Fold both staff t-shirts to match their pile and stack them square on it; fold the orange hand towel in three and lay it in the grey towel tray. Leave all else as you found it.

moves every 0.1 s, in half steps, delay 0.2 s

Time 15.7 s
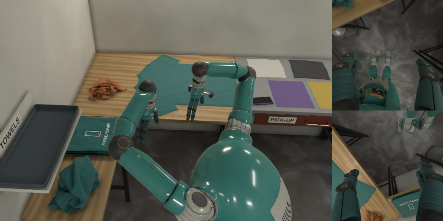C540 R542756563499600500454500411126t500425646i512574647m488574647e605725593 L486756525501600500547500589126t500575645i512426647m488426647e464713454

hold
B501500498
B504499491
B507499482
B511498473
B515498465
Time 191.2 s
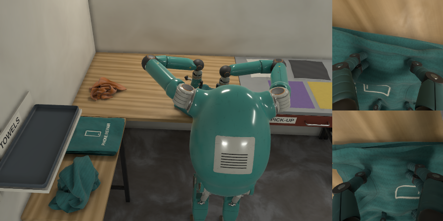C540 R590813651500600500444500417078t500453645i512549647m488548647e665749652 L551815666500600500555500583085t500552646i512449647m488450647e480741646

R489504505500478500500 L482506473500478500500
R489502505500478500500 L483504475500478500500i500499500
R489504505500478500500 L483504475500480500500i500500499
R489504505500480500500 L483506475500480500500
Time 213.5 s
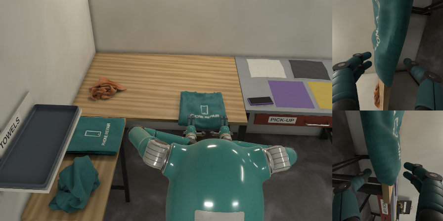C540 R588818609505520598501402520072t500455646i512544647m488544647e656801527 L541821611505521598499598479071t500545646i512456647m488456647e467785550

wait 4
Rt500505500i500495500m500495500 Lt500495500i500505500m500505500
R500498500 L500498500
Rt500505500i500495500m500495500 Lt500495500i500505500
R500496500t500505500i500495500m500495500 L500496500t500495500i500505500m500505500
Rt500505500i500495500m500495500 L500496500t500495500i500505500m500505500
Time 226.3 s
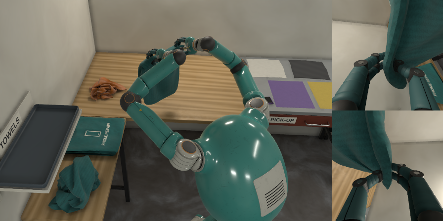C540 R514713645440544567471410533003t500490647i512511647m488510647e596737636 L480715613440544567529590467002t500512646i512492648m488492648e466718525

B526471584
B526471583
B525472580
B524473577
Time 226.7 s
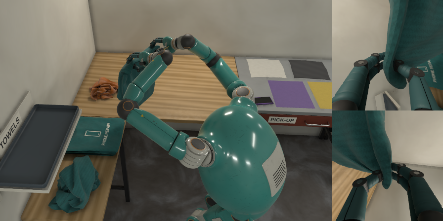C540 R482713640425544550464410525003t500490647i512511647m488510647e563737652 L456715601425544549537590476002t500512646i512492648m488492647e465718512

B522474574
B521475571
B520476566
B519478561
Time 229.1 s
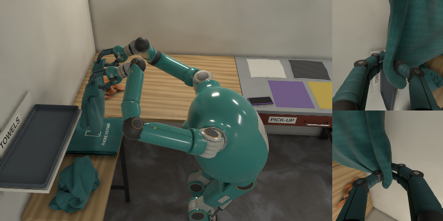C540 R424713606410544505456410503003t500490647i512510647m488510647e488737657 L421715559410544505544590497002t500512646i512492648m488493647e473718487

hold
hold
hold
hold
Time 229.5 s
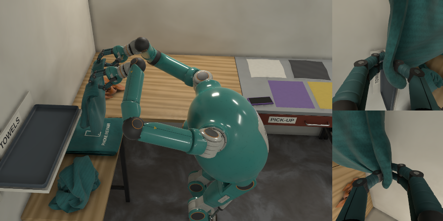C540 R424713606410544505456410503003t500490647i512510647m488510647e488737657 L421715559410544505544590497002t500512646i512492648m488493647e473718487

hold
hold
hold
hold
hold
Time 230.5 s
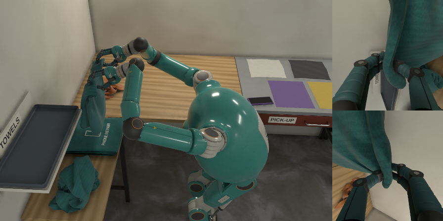C540 R419713606410544505456410503003t500490647i512510647m488510647e488738657 L417715560410544505544590497002t500512646i512492648m488493647e473719488

R458508509 L460506507
R454510508 L457508507
R452510507 L452508507
R451510506502498501500 L449508505
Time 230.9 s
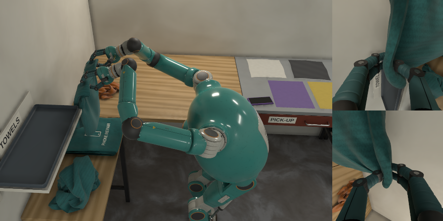C540 R410715608410544505456410503003t500490647i512510647m488510647e486740655 L408717561410544505544590497002t500512646i512492648m488493647e472721490

R451510506 L449508505
R449510505 L449508505e498504518
R450510503 L449510505501498503500e500504514
R450510503 L450510503
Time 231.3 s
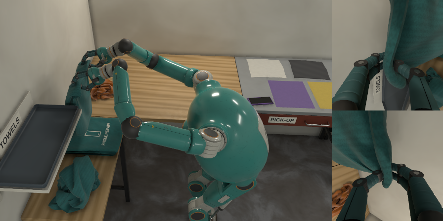C540 R399717609410544505456410502003t500490647i512510647m488510647e484741652 L397719562411544505544590498002t500512646i512492648m488493647e471723494

R450510503501500503500 L451510501501500503500
R451512501 L453510502
R453512502501500503500e494500487 L453512502501500503500
R456510502499500504500 L456512502
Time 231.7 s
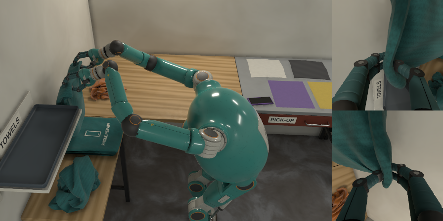C540 R388720609410543505457410502003t500490647i512510647m488510647e482742648 L386721563410543505543590498002t500512646i512492648m488493647e471724498

R457510503 L457510500501500503500
R461512501 L460512502
R464510500 L464510500
R467508500501500503500 L467508500499500502500
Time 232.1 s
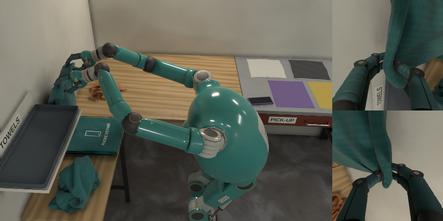C540 R380722610409542505458409502003t500490647i512510647m488510647e480742644 L377723563409542505542591498002t500512646i512492648m488493647e471726504

R471508500 L472506498501500503500
R484504502 L484504502
L496502499
hold
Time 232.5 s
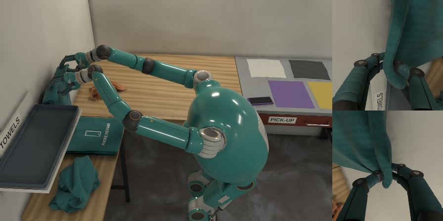C540 R373724610409541505459409502003t500490647i512510647m488510647e479742641 L371725563409541505541591498002t500512646i512492648m488493647e471727508

hold
hold
hold
R500500500
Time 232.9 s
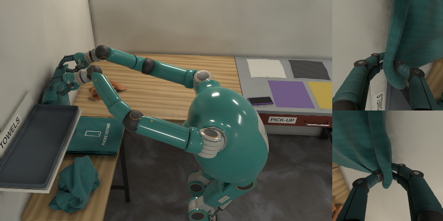C540 R373724610409541505459409502003t500490647i512510647m488510647e479742641 L371725563409541505541591498002t500512646i512492648m488493647e471727508

hold
hold
hold
hold
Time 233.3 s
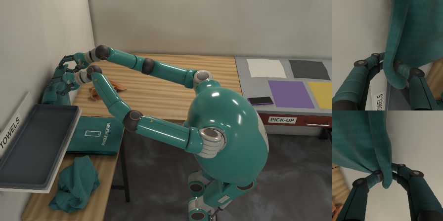C540 R373724610409541505459409502003t500490647i512510647m488510647e479742641 L371725563409541505541591498002t500512646i512492648m488493647e471727507

hold
hold
hold
hold
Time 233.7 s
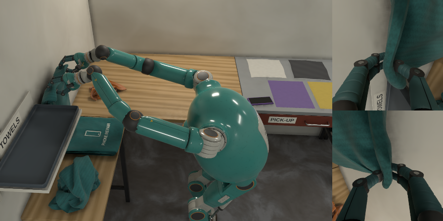C540 R373724610409541505459409502003t500490647i512510647m488510647e479742641 L371725563409541505541591498002t500512646i512492648m488493647e471727507

hold
hold
hold
hold
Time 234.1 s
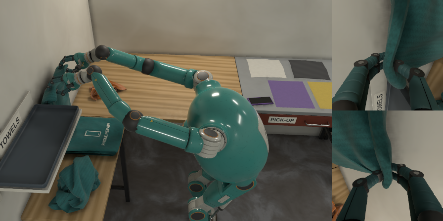C540 R373724610409541505459409502003t500490647i512510647m488510647e479742641 L371725563409541505541591498002t500512646i512492648m488493647e471727507

hold
hold
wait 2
R500510500 L500508500
R502522501 L499514502
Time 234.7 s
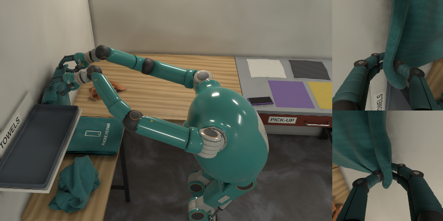C540 R373724610409541505459409502003t500490647i512510647m488510647e479742641 L371725563409541505541591498002t500512646i512492648m488493647e471727507

R501528503 L499520502
R501528503 L501520503
R501528503 L500522500
R501530503 L500522500
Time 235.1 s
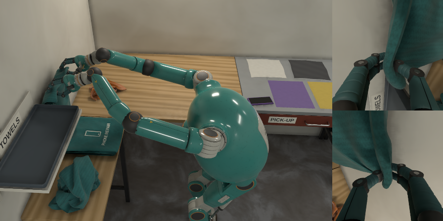C540 R373730610409541505459409502003t500490647i512510647m488510647e479745643 L371730563409541505541591498002t500512646i512492648m488493647e470729507

R501530503 L502524501
R504530501500498500500 L505524503
R516526501 L515526503e497510479
R525526502 L524526499e497510469
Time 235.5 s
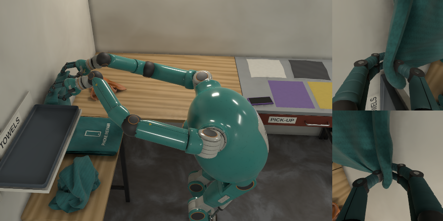C540 R373736610409541504459409502003t500490647i512510647m488510647e480750645 L371734564409541505541591498002t500512646i512492648m488493647e469732505

R532526502e515516529 L532526499498500499500e497510469
R534524499 L533524500
R536524500 L534524499500500500500
R534526499 L534526499
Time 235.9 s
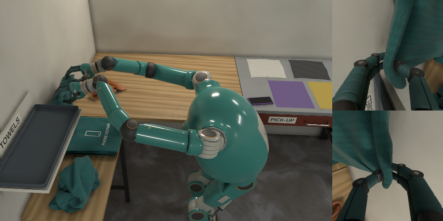C540 R381742610409540504460408502003t500490647i512510647m488510647e483754651 L378741564409541505541591498002t500512646i512492648m488493647e468734499

R533522498 L533524500
R534522499 L533524498
R533520500 L533524498
R532520499 L532522499
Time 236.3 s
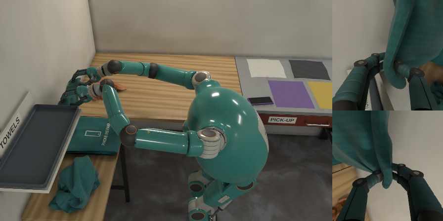C540 R388747610409540504460408502003t500490647i512510647m488510647e486758656 L385746564409540505540591498002t500512646i512492648m488493647e468738494

R530522498 L530524498
R530522498 L530524498
R528522497 L528524497
R528522497 L526522498e501508484
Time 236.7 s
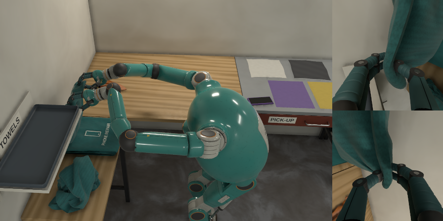C540 R395751610409540504460408502003t500490647i512510647m488510647e490762659 L392751563409541505541591498002t500512646i512492648m488493647e468741491

R526520498 L526522498e500504488
R523518498 L526520498
R523516498e511502512 L523518498
R521518497 L519518496
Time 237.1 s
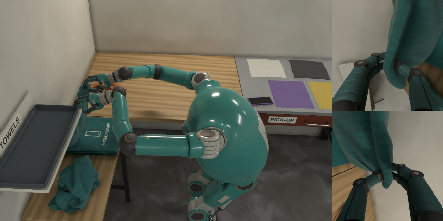C540 R400755610408540505460408502003t500490647i512510647m488510647e492765662 L398756563409541505540591498002t500512646i512492648m488493647e468742488

R518516498 L518516498
R516514498 L516516498
R510506499 L508510498
hold
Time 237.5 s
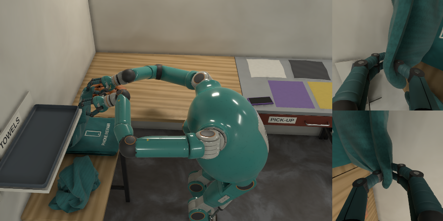C540 R404759609409540505460408502003t500490647i512510647m488510647e494766664 L401759562409541505541591498002t500512646i512492648m488493647e468744486

R500500500
hold
hold
hold
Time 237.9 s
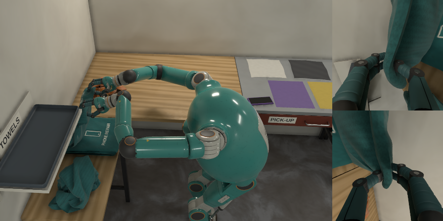C540 R404759609409540505460408502003t500490647i512510647m488510647e494766664 L401759562409541504541591498002t500512646i512492648m488493647e468745486

hold
hold
hold
hold
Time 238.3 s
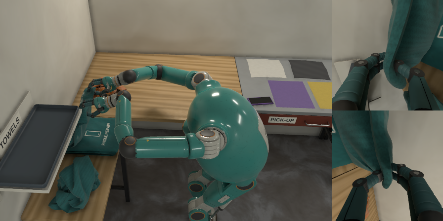C540 R404759609409540505460408502003t500490647i512510647m488510647e494766664 L401759562409541505541591498002t500512646i512492648m488493647e468745486

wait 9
R508506498501500498500 L508506498
R516512498 L516512498
R521516497499500497500 L520518499501500498500
R523518498 L523520498
R526522498 L526522498499500497500
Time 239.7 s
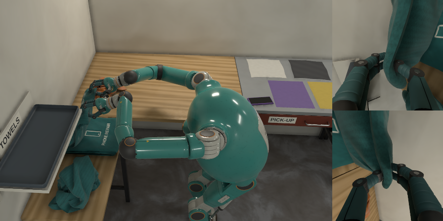C540 R407761609409541505459409502003t500490647i512510647m488510647e495767665 L404761562409541505541591498002t500512646i512492648m488493647e468746486

R527522496501500498500 L526522498
R528524497501500496500 L528524497
R528526497 L528528497501500498500
R528528497499500497500 L528530497e501508496
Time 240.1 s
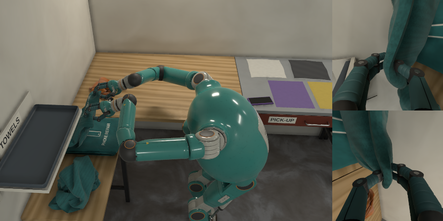C540 R413766608410543505457410502003t500490647i512510647m488510647e498769667 L410767561409542505542591498002t500512646i512492648m488493647e468749484

R528528497 L528528497499500497500
R529528495499500497500 L528528497499500497500
R529528495 L528530497499500497500
R528530497502500497500e513508509 L528532497499500497500
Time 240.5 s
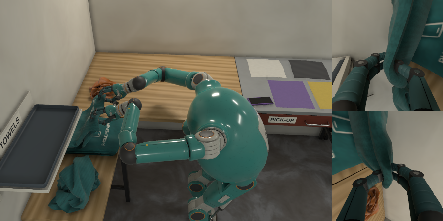C540 R418772607410544504456410502003t500490647i512510647m488510647e500773668 L416773561410543505543590498002t500512646i512492648m488493647e468751483

R528530497e512506508 L528532497499500497500
R527530496499500497500 L527532496
R525530495 L524532497499500497500
R524526497499500497500 L523528498
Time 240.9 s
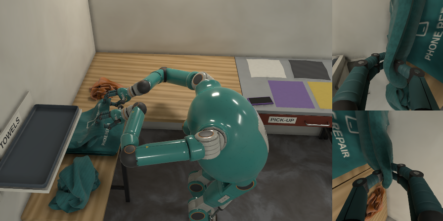C540 R425779607411545505455411502003t500490647i512510647m488510647e503775670 L423780560411545505545589497002t500512646i512492648m488493647e468755482

R523526498 L523530498501500498500
R521526497 L521528497501500498500
R518524498501500498500 L517524497
R517520497499500497500 L517522497499498497500
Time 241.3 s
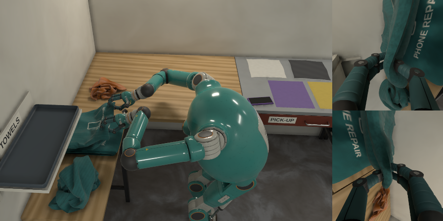C540 R430785606412546505454411502003t500490647i512510647m488510647e506778671 L427786559411546505546589497002t500512646i512492648m488493647e469760482

R514518497 L514518497e500504500
R508512498 L508510498
hold
R500500500
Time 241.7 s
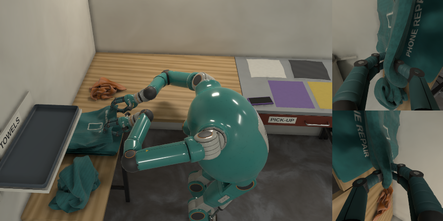C540 R432788606412547505453412503003t500490647i512510647m488510647e507780671 L430789559412547505547588497002t500512646i512492648m488493647e469761482

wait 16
R507506497 L504506498
R511510495 L511514495
R514514493 L516518494502502501500
R516516494501500503500 L517520492
